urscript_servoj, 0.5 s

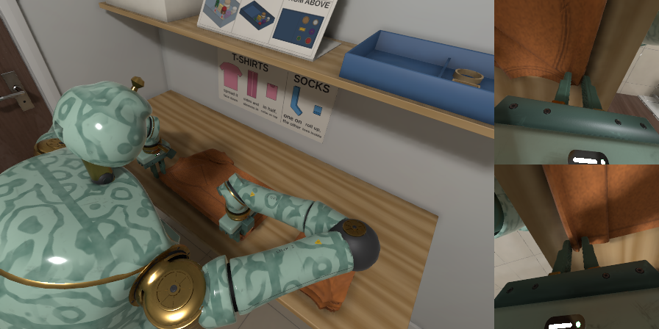R joints 117 38 -107 135 -124 93 -20, 398 -130 26, 7 -1 -100, 100 1 7, 19. L joints 81 69 -68 141 119 -117 19, 389 266 28, 3 1 -100, -100 0 -3, 20. Torso joints 169. Base. Camera 51 -423 732, 57 46 -67, 66 -75 4
servoj([2.0399, 0.6556, -1.8691, 2.3641, -2.1713, 1.6188, -0.3554]) # right
rq_move(211) # right
servoj([1.4056, 1.2006, -1.1837, 2.4529, 2.0787, -2.0421, 0.3256]) # left
rq_move(209) # left
set_torso([0.169])
set_base([0.000, 0.000, 0.0000])

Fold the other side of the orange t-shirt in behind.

servoj([2.0529, 0.6566, -1.8538, 2.3869, -2.1573, 1.6329, -0.3426]) # right
rq_move(186) # right
servoj([1.4251, 1.2134, -1.1810, 2.4755, 2.1083, -2.0504, 0.3433]) # left
rq_move(186) # left
set_base([0.000, 0.000, 0.0002])
